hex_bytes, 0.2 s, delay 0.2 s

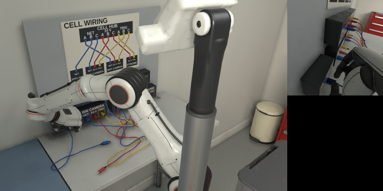R -363 712 990, -25 91 34, 77 -3 64, 4, tips 22 49 154, 25 85 157, 10 64 89, -14 62 80, -32 60 72. Base. Camera 772, 1 47 88, 100 -1 0

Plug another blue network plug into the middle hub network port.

5D680B69A7007E2A14F0380C7FE8008008008007F380082F8027FC83B7FF7FC81D800800800
